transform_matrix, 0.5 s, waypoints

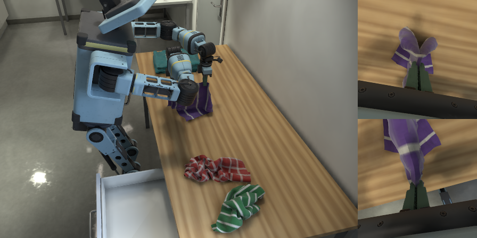R 349 19 968, 1 0 -100, -6 -100 0, 2. L 525 12 973, 0 1 -100, -6 -100 -1, 2. Base. Camera 98 -1362 1893, 15 75 -64, 98 -20 0
right matrix: 0.998 -0.062 0.007 0.349 -0.062 -0.998 -0.002 0.019 0.008 0.002 -1.000 0.968; gripper: 0.002
left matrix: 0.998 -0.059 0.001 0.525 -0.059 -0.998 0.008 0.012 0.000 -0.008 -1.000 0.973; gripper: 0.002
base: 0.000 0.000 0.000

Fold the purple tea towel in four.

right matrix: 0.998 -0.063 0.007 0.349 -0.063 -0.998 -0.003 0.019 0.007 0.002 -1.000 0.957; gripper: 0.000
left matrix: 0.998 -0.059 0.000 0.525 -0.059 -0.998 0.008 0.012 0.000 -0.008 -1.000 0.963; gripper: 0.000
